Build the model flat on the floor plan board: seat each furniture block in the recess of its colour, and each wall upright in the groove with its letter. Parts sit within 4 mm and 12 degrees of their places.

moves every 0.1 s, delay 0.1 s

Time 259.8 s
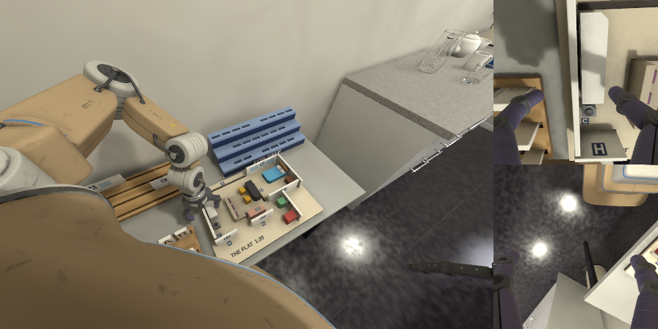C551 R596594258500600500412500548126t500426646i500574647e626506217 L460645316499600502587500549076t500547646i500454647e424546341 E529552

L500487500
L505486500499500499500
L512487501498500499500
L523491501497500499500
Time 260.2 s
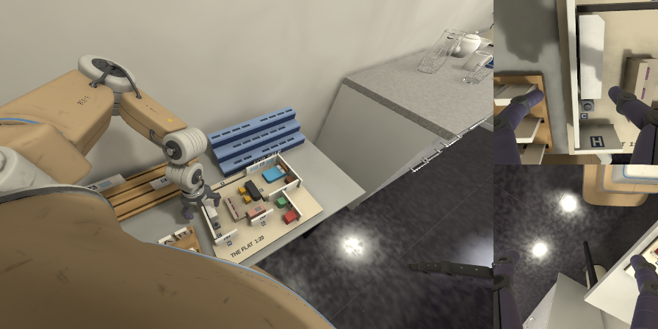C551 R596594258500600500412500548126t500426646i500574647e626506217 L461640316500600501587500549076t500547646i500454647e424543342 E529552

L534496503495500498500
L546499504494501497500e530498503
L553499505493501496500e533498502
L556499506492500496500
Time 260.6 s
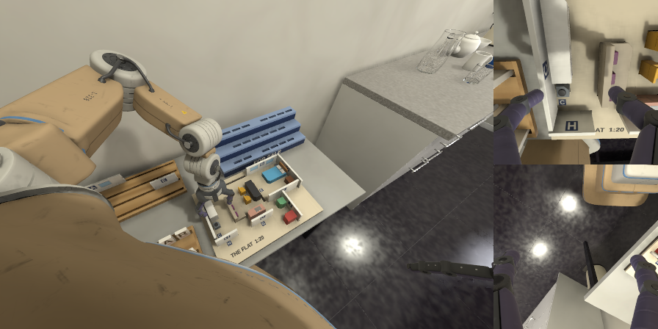C551 R596594258500600500412500548126t500426646i500574647e626506217 L475639317502600495587501549076t500547646i500454647e434541343 E529552

L556501505492500496500
L549506504494500496500
L538510504495500496500
L526509502497500497500
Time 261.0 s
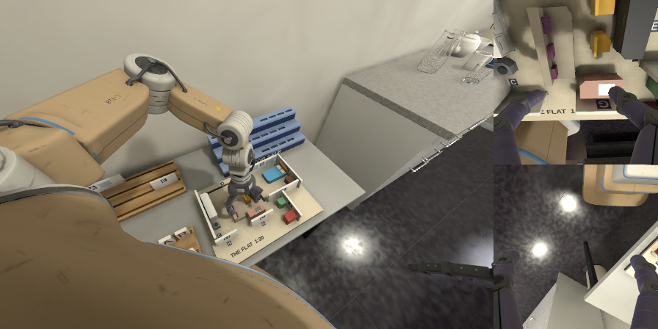C551 R596594257500600500412500548126t500426646i500574647e626506217 L498640319507598483588502548076t500547646i500454647e448543342 E529552

L515506501498500498500
hold
L501500500
hold
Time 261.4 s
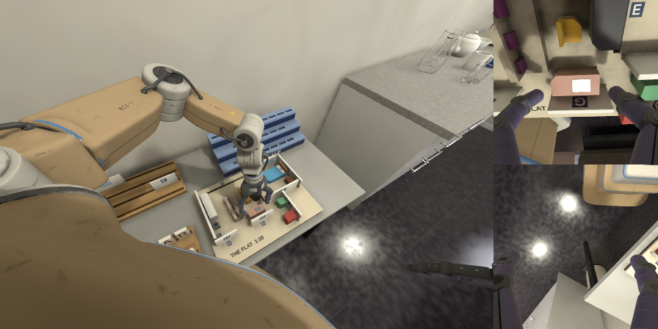C551 R596594257500600500412500548126t500426646i500574647e626506217 L507643320509597479588502548076t500547646i500454647e454546340 E529552

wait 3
L498499499
L497499499
hold
hold
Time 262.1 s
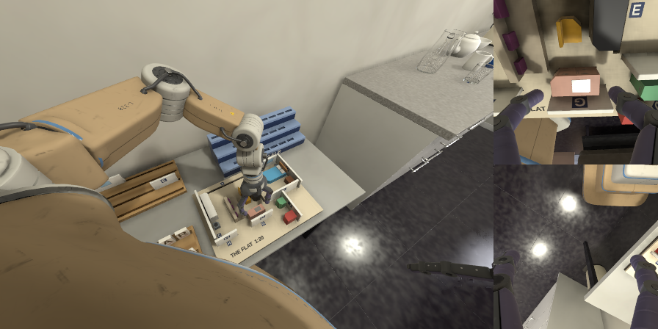C551 R596594257500600500412500548126t500426646i500574647e626506217 L506643320510597480588501548076t500547646i500454647e454546340 E529552

hold
L500504499
L500510497
L500514496501500500500
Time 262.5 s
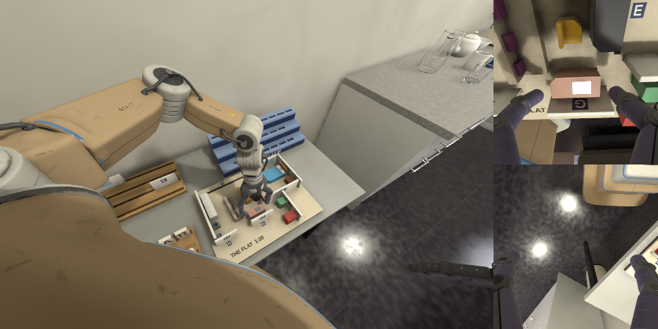C551 R596594257500600500412500548126t500426646i500574647e626506217 L506646320509597479588502548076t500547646i500454647e454548340 E529552

L501514496
L501511497
L499507497
L499503499
